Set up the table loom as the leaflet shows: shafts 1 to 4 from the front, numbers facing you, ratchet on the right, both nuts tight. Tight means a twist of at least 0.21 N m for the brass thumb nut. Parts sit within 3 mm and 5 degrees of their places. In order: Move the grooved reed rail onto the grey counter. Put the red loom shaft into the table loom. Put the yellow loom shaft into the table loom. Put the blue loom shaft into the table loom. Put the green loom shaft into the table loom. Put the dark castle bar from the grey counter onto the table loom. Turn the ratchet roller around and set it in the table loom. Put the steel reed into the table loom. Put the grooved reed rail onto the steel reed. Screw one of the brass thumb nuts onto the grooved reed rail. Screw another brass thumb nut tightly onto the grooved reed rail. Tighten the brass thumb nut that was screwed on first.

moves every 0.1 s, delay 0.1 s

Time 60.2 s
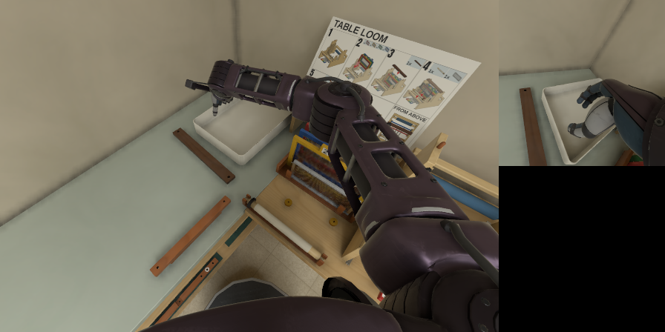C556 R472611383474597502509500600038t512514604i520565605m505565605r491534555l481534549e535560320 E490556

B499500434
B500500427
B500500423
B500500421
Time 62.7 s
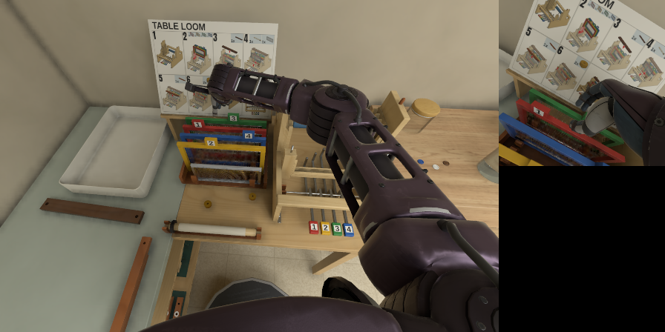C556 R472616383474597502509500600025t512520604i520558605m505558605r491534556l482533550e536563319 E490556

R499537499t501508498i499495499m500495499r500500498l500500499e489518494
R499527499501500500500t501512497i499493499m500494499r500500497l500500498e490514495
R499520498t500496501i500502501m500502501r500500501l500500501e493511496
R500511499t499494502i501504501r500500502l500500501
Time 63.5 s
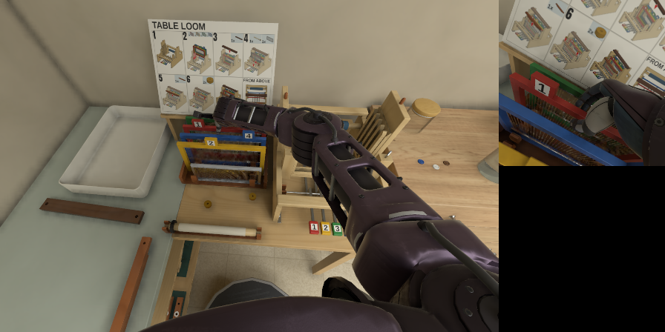C556 R472635383474597502509500600023t513522604i520557605m505557605r492534556l482533550e530572316 E490556

hold
hold
hold
hold
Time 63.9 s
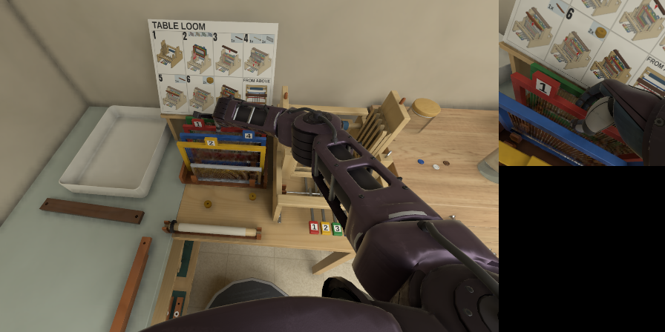C556 R471635383474597502509500600023t512522605i520557605m505557605r492534556l482533550e530572316 E490556

hold
hold
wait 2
Rt500506500i500495500m500495500
hold
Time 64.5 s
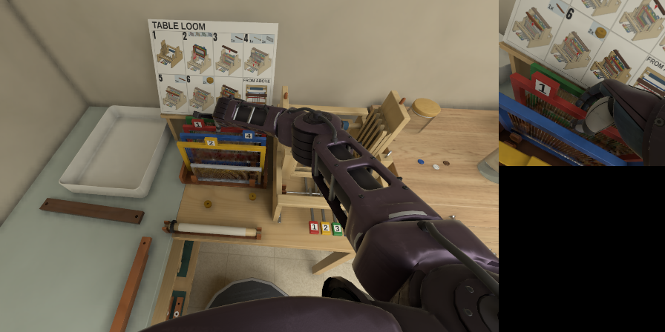C556 R471635383474597502509500600023t512522605i520557605m505557605r492534556l482533550e530572316 E490556

Rt500506500i500495500m500495500
Rt500505500i500495500m500495500
Rt500505500i500495500m500495500
Rt500501500i500495500m500495500
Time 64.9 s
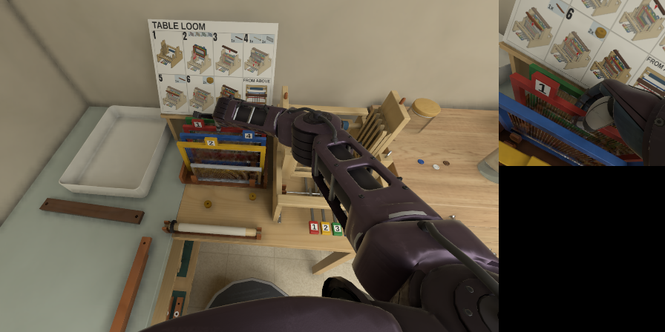C556 R471635383474597502509500600012t512528605i520552605m505552605r492534556l482533550e530572316 E490556

Rt501504498i499498499m500498499
Rt501511496i499496498m500497497r500500498l500500499
Rt502518493i498495497m500495496l501500498
Rt502518493i499493497m500493496r500500497
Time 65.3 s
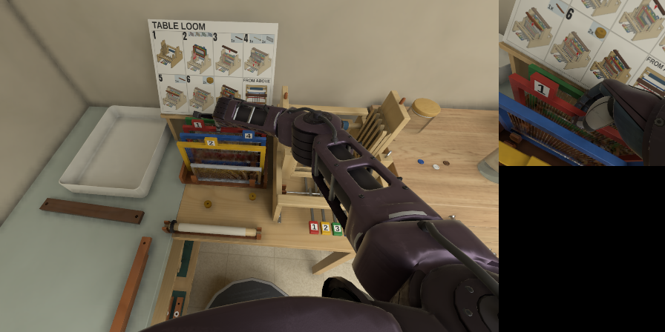C556 R472635383474597502509500600009t512528605i520549605m505550605r492534555l482533550e530572316 E490556

R499497499t502516494l501500498
R499488499r500500498l501500498
R499476499r500500498
R500463499r500500498l500500498
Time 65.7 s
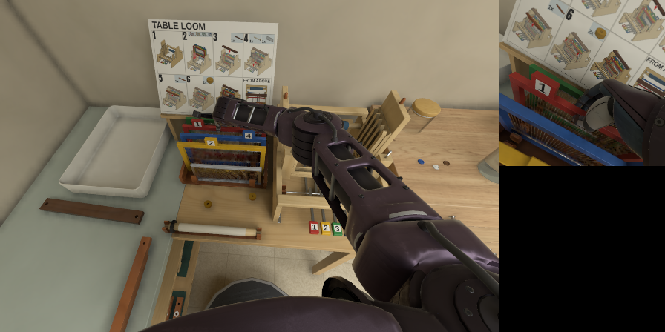C556 R471634383474597502509500600007t512530604i520550605m506550605r492534553l483533548e531572316 E490556

R500454498
R499446498r500500498l500500498e512471507
R499444498e510469506
R499442499e507469505
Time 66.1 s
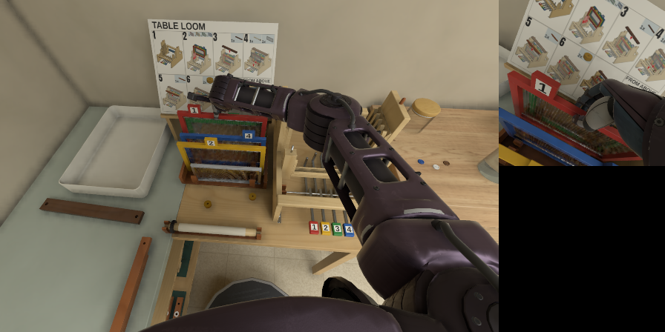C556 R471619383474597503509500600007t512530604i520549605m506550605r492533551l482533545e536563319 E490556

R499441498r500501498l500501499e505469504
R499441498e502469503
R499442498e501469502
R500442499e499469500
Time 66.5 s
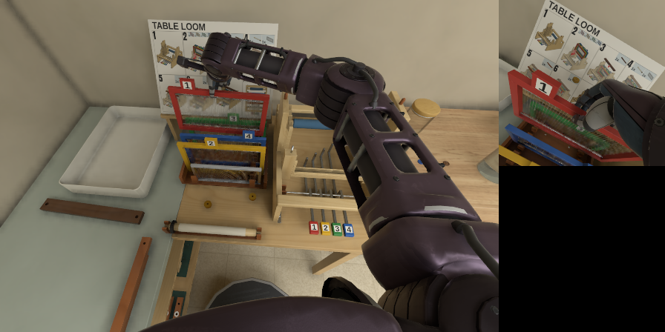C556 R471594383474597502509500600007t512530604i520549605m506550605r492534548l482534544e538551321 E490556

R499441499e497466498
R499442498e494464497
R500443498e494459494
R505444497e498455491
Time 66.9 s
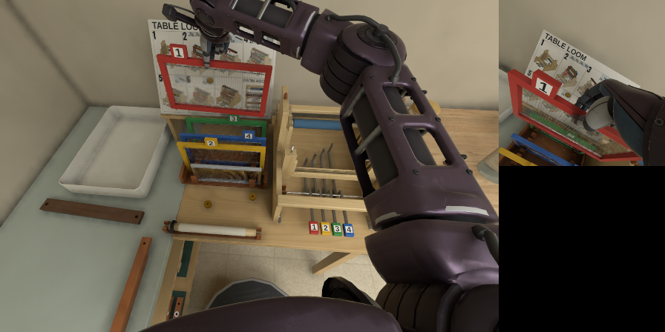C556 R472570383474597502509500600007t512530604i520549605m506550605r492534548l482534544e537537320 E490556

R513448496e504456489
R530461493500500499500e523466489
R545477491500500498500e540480490
R555491490e550487489
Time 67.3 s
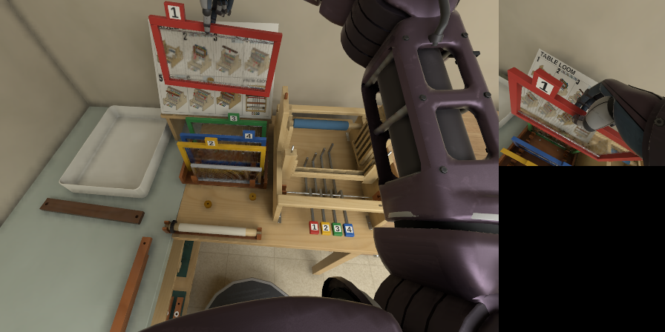C556 R478550382475597502509500600007t512530604i520549605m506550605r492534548l482534544e541520316 E490556

R557497490500499498500e551491486
R555499490e549497485
R554499489499500498500e546503485
R554499489e544505483
